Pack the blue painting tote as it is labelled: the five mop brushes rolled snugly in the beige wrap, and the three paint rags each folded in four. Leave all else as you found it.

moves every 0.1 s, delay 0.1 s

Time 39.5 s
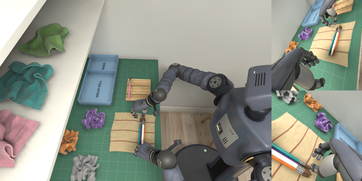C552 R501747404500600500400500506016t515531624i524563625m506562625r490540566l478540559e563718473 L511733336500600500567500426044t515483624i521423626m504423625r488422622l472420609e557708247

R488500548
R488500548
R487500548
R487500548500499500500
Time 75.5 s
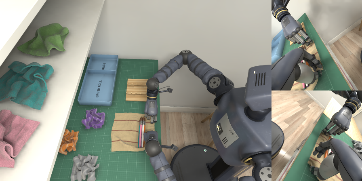C552 R523755403500600497495497400031t515524624i524570625m506570625r490540566l478539559e577704485 L521756362500600503495503400001t515461624i524444625m506444625r490459564l479461558e550721267

Rt501496500
R500501501501500500500t501496500i500504500m500504500
R500502502
R500505501
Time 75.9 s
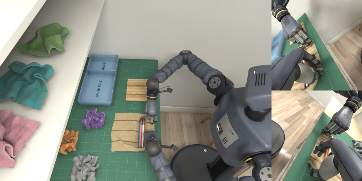C552 R523756404500600498495498400041t515519624i524575625m506575625r490540566l478539559e577704485 L521756362500600503495503400001t515461624i524444625m506444625r490459564l479461558e550721267

R500507500
R500508500
R500508500
R500505500
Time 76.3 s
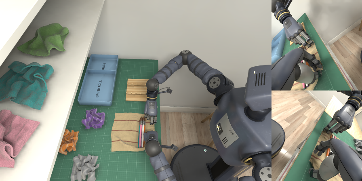C552 R523758404500600498495498400043t515518624i524576625m506576625r490540566l478539559e577705485 L521756362500600503495503400001t515461624i524444625m506444625r490459564l479461558e550721267

hold
hold
R500500499
R500500498t500505500i499497500m500498500r500500499
R500500497t500503500i500497500m500497500r500500499
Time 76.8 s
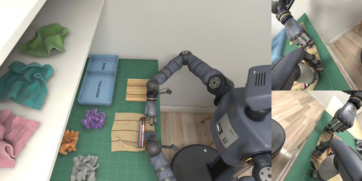C552 R523760404500600498495498400043t515518624i524576625m506576625r490540566l478539559e577706485 L521756362500600503495503400001t515461624i524444625m506444625r490459564l479461558e550721267

R501500497t500504500i500498500m500498500
R501500497t500510498i500495499m500495499r500500498l500500498
Rt501512498i499494499m500494499r500500497l501500497
R500500498t501517496i499491498m500491497
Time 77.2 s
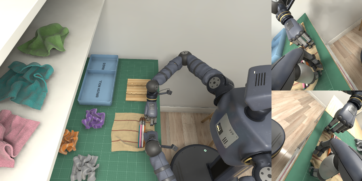C552 R523760403500600498495498400035t515523624i524573625m506574625r490540565l478539559e576706484 L521756362500600503495503400001t515461624i524444625m506444625r490459564l479461558e550721267

R500500498t501516496i499491499m500491498r500500497l501501497
R500499498i499492499m500493498r500500497
Rt500508498i500494499m500495499l500500498
R500500500t499484505i501506502m500505503r500500505l500499504
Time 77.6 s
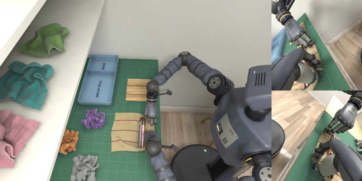C552 R523760402500600498495498400006t516542619i523562624m506563622r490540561l479540555e576707484 L521756362500600503495503400001t515461624i524444625m506444625r490459564l479461558e550721267

Rl500499505
Rr500501504
Rt499493501r500500501
Rm500501500
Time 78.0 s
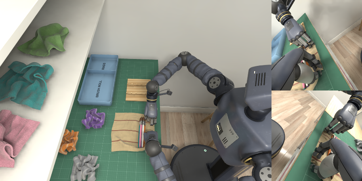C552 R523760402500600498495498400025t515528624i524567625m506567625r490540566l479539559e576707484 L521756362500600503495503400001t515461624i524444625m506444625r490459564l479461558e550721267

hold
hold
R500500499t500501500i500499500m500499500
R500500498t501507499i500497499m500497499l500500499
R500500498t501515497i499493498m500493498r500500497l500500497
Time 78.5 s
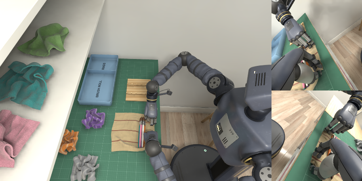C552 R523760402500600498495498400027t515526624i524568625m506568625r490540566l479539560e576707484 L521756362500600503495503400001t515461624i524444625m506444625r490459564l479461558e550721267

R500500498t502521493i499490497m500490496l501500497
R500500497t501517494i499491498r500500497
Ri499494498m500494498r500500497l501501497
R500499498t500505499i500496499
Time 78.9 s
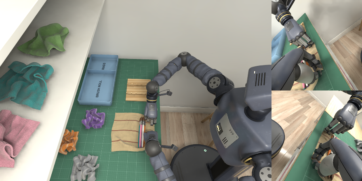C552 R523760401500600498495498400000t516544619i523558623m506559622r490540563l479539557e575707483 L521756362500600503495503400001t515461624i524444625m506444625r490459564l479461558e550721267

R500499498m500497500r500500497
Rt501506498i500495499m500496499r500500497l500500498
R500500499t501507498i499494499l500500498
Rt501505498m500496499r500501497l500500498
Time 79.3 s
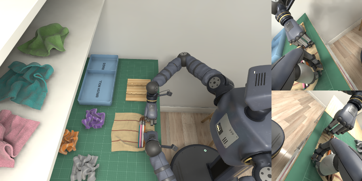C552 R523760400500600498495498400000t516545620i523558623m506557622r490540560l479540554e575708483 L521756362500600503495503400001t515461624i524444625m506444625r490459564l479461558e550721267

Rt500503499i499496499m500498500l500501498
Rt500500501i500497500m500499501
Rt500497502i500499500m500501501r499501499
Rt499496502r499502499l500501500
Rt499496502i500500501m500501501r499502500
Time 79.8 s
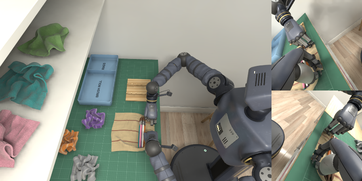C552 R523760400500600498495498400000t516542622i523556624m506557623r490541557l479541551e575708483 L521756362500600503495503400001t515461624i524444625m506444625r490459564l479461558e550721267

Rt499496501i500501501r500501502l500500502
Rt500497501m500501501r500499503l501499503
Rr500499504l501498503
Rr500499503l501499503
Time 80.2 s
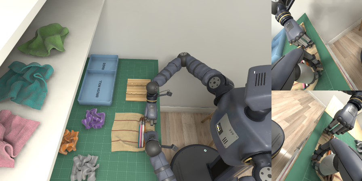C552 R523760400500600498495498400004t515538623i523557625m506558625r490542559l479541554e575708483 L521756362500600503495503400001t515461624i524444625m506444625r490459564l479461558e550721267

Rt500501500m500499500r500500503
Ri500499500r500500501
hold
Rt500501500r500500499l500500499
hold
Rt500501500m500499500
hold
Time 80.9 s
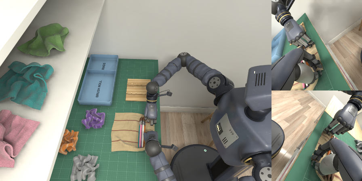C552 R523760400500600498495498400002t516539623i523556625m506557625r490541561l479540555e575708483 L521756362500600503495503400001t515461624i524444625m506444625r490459564l479461558e550721267

R500499500i500499500
R500497500t500501500
R500495500
R500494500
R500494500i500499500m500499500
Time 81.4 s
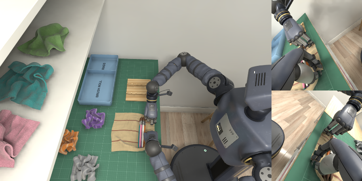C552 R523758400500600498495498400001t516540623i523555625m506556625r490541561l479540555e575708483 L521756362500600503495503400001t515461624i524444625m506444625r490459564l479461558e550721267

R500494500
R500495500t500501500
hold
Rm500499500
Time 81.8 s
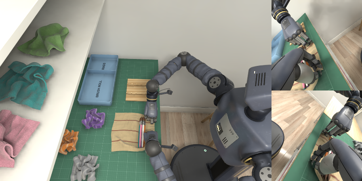C552 R523756400500600498495498400000t516540623i523555625m506556625r490541561l479540555e575707483 L521756362500600503495503400001t515461624i524444625m506444625r490459564l479461558e550721267

Ri500499500
Rt500501500
R499499500 L499498500
R496496500 L497495500
R493493500 L494493500
R493492500t499500500r500500501l500500501 L493493500
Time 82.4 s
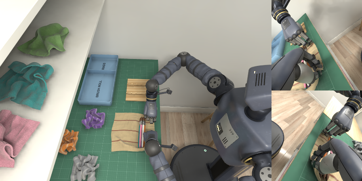C552 R522755400500600498495498400000t516541624i523555625m506555625r490541561l479540555e574707483 L520754362500600503495503400001t515461624i524444625m506444625r490459564l479461558e550721267

R493492500 L492493500
R492493500t500499500r500500502l501500502 L492493501
R492494500t500499500 L492493501
R491494500r500499502 L492494500
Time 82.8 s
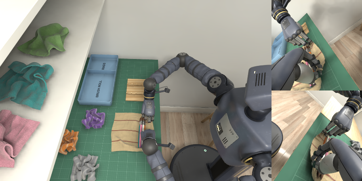C552 R518752401500600498495498400000t515540624i523554625m506555625r490541562l479540557e572708482 L516751363500600503495503400001t515461624i524444625m506444625r490459564l479461558e548719268

R491495500i501500500l500499501 L491495500
R491496501 L490497500
R490497501r500500501 L490497500
R490498500l500500501 L490498500
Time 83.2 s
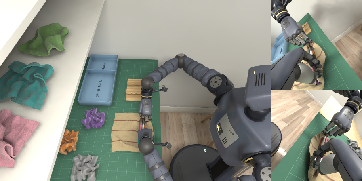C552 R514750401500600498495498400000t515539624i524554625m506555625r490540564l479539558e569709480 L512750363500600503496503400001t515461624i524444625m506444625r490459564l479461558e547718270

R490499500 L490498501
R490499500 L490499500
R492499500m500501500 L492499500e497495503
L496500500
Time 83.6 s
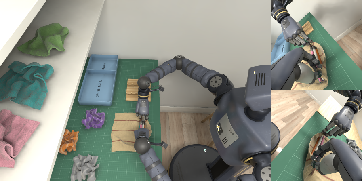C552 R510749401500600498495498400000t515539624i524554625m506555625r490540564l478539559e567710478 L508749363500600503495503400001t515461624i524444625m506444625r490459564l479461558e546717272

R499500500
hold
Rt500498500i500502500r500500502l500500501
hold
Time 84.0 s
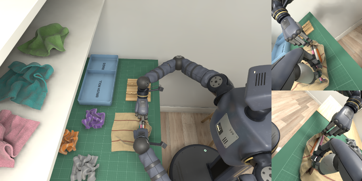C552 R509749401500600498495498400001t515539624i524554625m506556625r490540565l478539559e566710478 L507749363500600503495503400001t515461624i524444625m506444625r490459564l479461558e545716272

R500500502 L499499499
R499500506 L498499495
R498500509 L498500492
R498500510 L498500491
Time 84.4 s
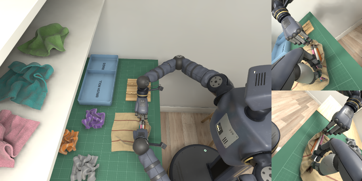C552 R509749403500600498495498400003t515537624i524556625m506556625r490540566l478539560e566710478 L507749361500600503496503400001t515461624i524444625m506444625r490459564l479461558e545716272

R498500509 L496500491
R496500509 L494501492
R493501507 L493502494
R492503504 L492503496
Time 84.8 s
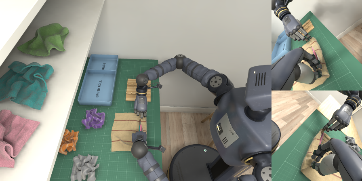C552 R507750407500600498495498400003t515537624i524556625m506556625r490540566l478539560e568709479 L505749358500600503495503400002t515461624i524444625m506444625r490459564l479461558e546716270

R491503502 L491504498
R490503502e493500496 L491504499
R492503501 L492503500
R496502500 Li500501500
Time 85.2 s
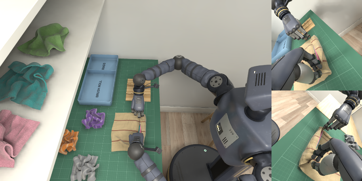C552 R503751408500600498495498400003t515537624i524556625m506556625r490540566l478539560e566710478 L501751357500600503495503400002t515461624i524444625m506444625r490459564l479461558e546716271

hold
hold
R501495500500504500500t500498500i500503500m500503500 L497502497
R502491500499509500500t500495500i500505500m500506500 L494504496
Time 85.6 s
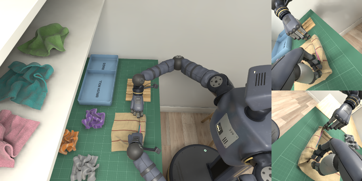C552 R503751408500600498494498400003t515537624i524556625m506556625r490540566l478539560e565710478 L500751357500600503495503400001t515461624i524445626m506444625r490459564l479461558e546716272

R502490500498512500500 L494505496
R503490499497512500500t500495501i500504501m500504501 L495506496
R503490497496514501500t500496501i500504501m500503501 L496507496
R504491496495516502500t500495500i500505500m500504500 L497507497
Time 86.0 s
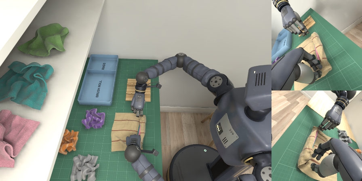C552 R504747407499600495477495403015t515532624i524562626m506562625r490540566l478539560e569707481 L498754355500600503495503400002t515461624i524444626m506444625r490459564l479461558e546716272

R504491495495517502500t500496500m500504500 L499507497
R504492495495516502500 L499507498
R503495497496510501500 L499505498
hold
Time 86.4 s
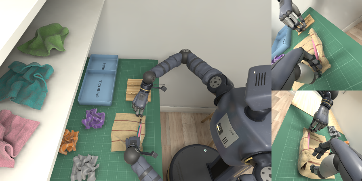C552 R505743405494599488455487412023t515528624i524566625m507566625r490540566l478539560e576703485 L497757354500600503495503400002t515461624i524445626m506444625r490459564l479461558e546718272

hold
hold
hold
Lt500501500i500499500m500499500r500500501
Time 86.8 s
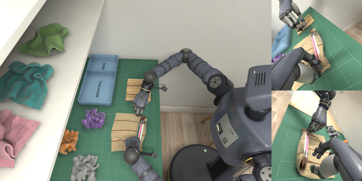C552 R505743405494599487454486412023t515527624i524566625m507566625r490540566l478539560e577702485 L497757354500600503495503400002t515461624i524445626m506444625r490459564l479461558e546718272

Lt500505500i500495500m500496500l500500501
Lt500509500i500491500m500492500
Lt500510500i500491500m500492500r500500501
Li500493500
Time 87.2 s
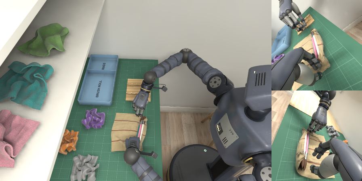C552 R505743405494599488454486412023t515527624i524566625m507566625r490540566l478539560e577702485 L497757354500600503495503400013t515467624i524439625m506438625r490459565l479461559e546718272

Li500495500
Li500498500
hold
hold
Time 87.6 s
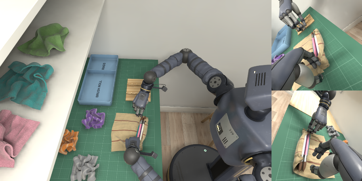C552 R505743405494599488454486412023t515527624i524566625m507566625r490540566l478539560e577702485 L497757354500600503495503400023t515472624i524434625m506435625r490459566l479461559e546718272

R500500499500502501500
R501499495499507502500t500498500i500502500m500502500 L500496499
R502499492497513503500t500497500i500504500m500504500 L500493498i500501500
R503499490496516504500t500497500 L500491498
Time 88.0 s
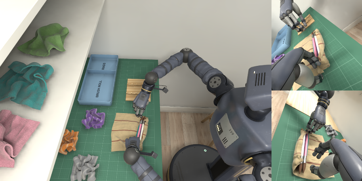C552 R505743404491599487448484416025t515527624i524567625m507567625r490540566l478539560e577701486 L497756354500600503495503400023t515472624i524434625m506435625r490459566l479461559e546718272

R503499490496517504500t500497500i500503500m500503500 L501491498
R503499489496517504500t500497500i500502500m500502500 L500491497
R503499489496516504500t500496500i500503500m500503500 L500492497
R502499489496516504500 L500492497
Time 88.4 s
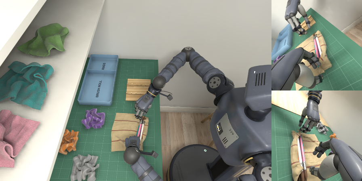C552 R506743399482597485430476432032t514523624i524571625m507571625r490540566l478539560e580700487 L497752353500600503495503400022t515472624i524435625m506435625r490459566l479461559e546716271

R502499489496517504500t501497500i500503500m500503500 L500492497
R502499489496517505500t501498500 L500492496
R502500489496517505500t500497500i500503500m500503500 L501493494
R502501487497517505500 L501492490
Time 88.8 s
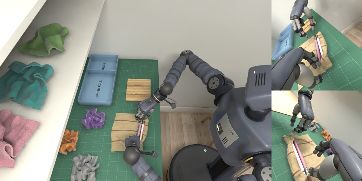C552 R507742394472595484418468453039t515520624i524574625m507574625r490540566l478539560e579705485 L497749351500600503495503400022t515472624i524435625m506435625r490459566l479461559e546715270

R502501486499517505500t500496500i500503500m500503500e483534481 L501491486e502493489
R502502486499517504500e481537476 L501492483
R502502485499517505500t500497500i500503500m500503500 L501493482
R502504485500517505500 L501493481
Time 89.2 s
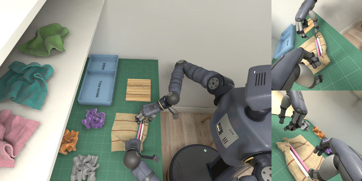C552 R507743389462592490411461476045t515516624i524577625m507577625r490540566l478539560e573720478 L497745345500600503495503400022t515472624i524435625m506435625r490459566l479461559e547712266

R503503486500517504500t500497500i500503500m500503500 L502492482
R503503486500517504500 L502493482
R502503486500516504500 L502494483
R501502491500510503500 L501496489
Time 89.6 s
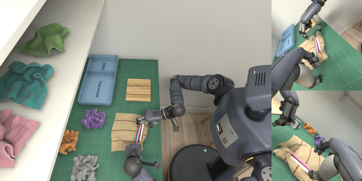C552 R508744383455589500411455499051t515514624i524580625m507580625r490540566l478539560e566737461 L498742337500600503496503400022t515472624i524435625m506435625r490459566l479461559e549712260

hold
hold
hold
Ri500501500
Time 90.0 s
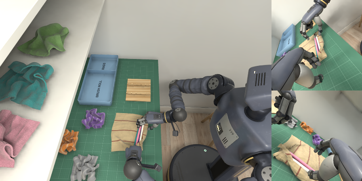C552 R508744382453588502412453504052t515513624i524580625m507580625r490540566l478539560e564742455 L498741336500600503495503400022t515472624i524435625m506435625r490459566l479461559e550711258

Rt516506501i500511500m500504501r500500501
Rt542529493i501529495m500520502r499500516l501499506
Rt554552477i502546485m499543497r496526548l497508530
Rt538568460i502545479m498561482r492578547l488543544
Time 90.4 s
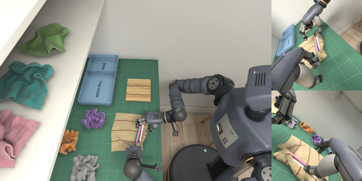C552 R508744382453588502412453504053t543527624i525599624m507592628r490539575l479538563e564742455 L498741335500600503495503400022t515472624i524435625m506435625r490459566l479461559e550711258

Rt506566454i501532480r493598518l478576524
Rt486545469r496577488l482575497
Rt485523483i500509492m499510491r500534482
Rt491506497i500506494m499508492r500511491l500513490
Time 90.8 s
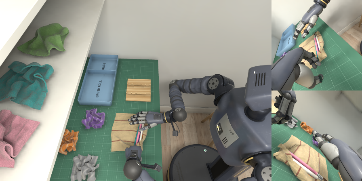C552 R508744382453588502412453504027t563600575i526639602m505646609r483635606l459614593e564742455 L498741336500600503495503400022t515472624i524435625m506435625r490459566l479461559e550711258

Rt495502500r500506495l502505495
Ri500501498m500503496r500505495
Ri501500500
Ri500499500
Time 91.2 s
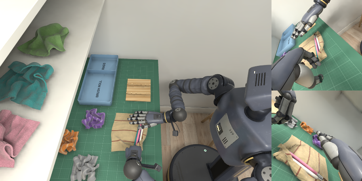C552 R508744382453588502412453504029t556604574i526642600m504653602r483644598l460623585e564742455 L498741336500600503495503400022t515472624i524435625m506435625r490459566l479461559e550711258

hold
hold
Rt509494503i500498502m500498502r500499501
Rt522470519i499489510m501489511r500480515l500494506
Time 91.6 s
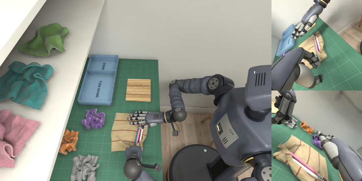C552 R508744382453588502412453504027t556604574i526638603m504653602r483645597l461623585e564742455 L498741336500600503495503400022t515472624i524435625m506435625r490459566l479461559e550711258

Rt516440537i499481515m502476518r503434521l505463519
Rt485415546i498472517m502463519r506403491l514426505
Rt446411533i499478512m501464513r507418458l517425473
Rt444437515i499486507r504458453l509453459
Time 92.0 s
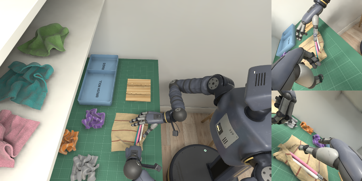C552 R508744382453588502412453504067t566536617i524615620m506623622r488562610l473568601e564742455 L498741336500600503495503400022t515472624i524435625m506435625r490459566l479461559e550711258

Rt465466501l506486470
Rt487487497m500497501l504499491
Rt493498499i500497501m500496500r500500494l502500495 L499500500t500501500i500498500m500498500
R494499505500499497500t495501500m500497500 L495500504500493500500
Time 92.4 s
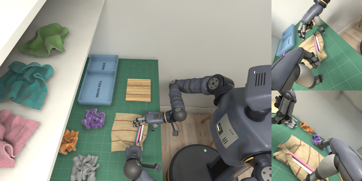C552 R508744382453588502412453504096t520488623i524605625m506607625r490540571l478538563e564742455 L498741336500600503495503400022t515472624i524435625m506435625r490459566l479461559e550711258

R486499510500497494500t496504501i500497500m500497500 L489501508500486500500t500503500i500497500m500497500
R482499513500496493500t499506502i500499500r500500498 L486501510499482500500
R482499513501497493500t500506502m500498501r500500497l500500498 L486501511499481499500t501503500i500497500m500497500
R482498512501497494500t500504500i500501499m500495500r500500499l499500500e496483513 L487500511500482500500e497496504
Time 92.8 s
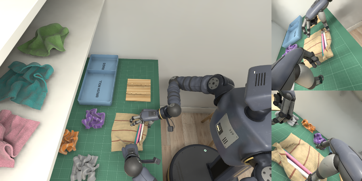C552 R503744386461592501408461500092t515493625i523598627m506603625r490540566l479539560e563738459 L493742339500600502516502401028t514475624i524432625m506432625r490459566l479461559e549711259

R482499512500497494500i500502499m500495500l500500501 L487501510500482500500t500503500i500497500m500497500e496495504
R483498513500497493500t500501499m500496500r500500501l500500501 L486501510500482500500
R483499513501496493500t500503499i501500498m500495500 L486501511500482500500t500503500i500497500m500497500
R482499513501496494500t500504500i501497498m500495500 L486501510500482500500
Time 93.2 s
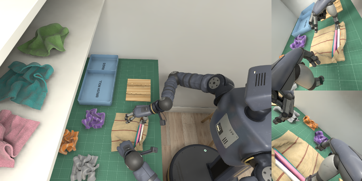C552 R495744391470596500405470496085t515497624i523595627m506598625r490540566l478539560e562731464 L487742343500600502542501409034t515478624i524429625m506428625r490459566l479461559e548710262

R482499512500497493500t500505500m500495500 L486501510499481500500t500503500i500497500m500497500
R482498512500497493500t500504500i500499499m500495500 L486501510499481500500
R483498512500497494500t500505500i500496500m500495500 L487501511500482500500t500504500i500497500m500497500
R483499513500497494500t500505500i500495500m500495500 L487501510500482500500
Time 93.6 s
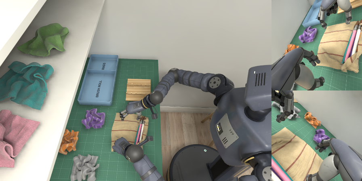C552 R488744397480598499402481491075t515502624i524593625m506592625r490540566l478539560e560727466 L481743348500600501566500425040t515480624i524426625m506425625r490459566l479461559e545708266

R482499513501497493500t500505500m500495500 L487501510499482500500t500503500i500497500m500497500
R482499512501496493500t500505500i500496500m500495500 L486501510499481500500
R482499512500496494500i500499500m500499500 L486501511500481500500t500503500i500497500m500497500
R483500512500497494500t500505500i500497500m500498500r500501498l501500498 L487502510500482500500
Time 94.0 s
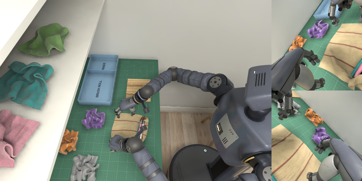C552 R480743402491600500402491485063t515508624i524587625m506586625r490540566l478539560e557723466 L475743352501600501584500446046t515483624i524423625m506422625r490459566l479461559e542708273

R484501511501497494500t500505500i500495500m500495500r500500501l501500500 L488503510499483500500t500503500i500497500m500498500
R485505509501498494500r500500501 L489506509499485500500e495496519
R486510508500498495500t499500500i500499500m501500500r500500501l500500501 L490510509500488500500i500499500
R489515506t500504500i500498500m500499500r500500499l500500499 L492514509500493500500
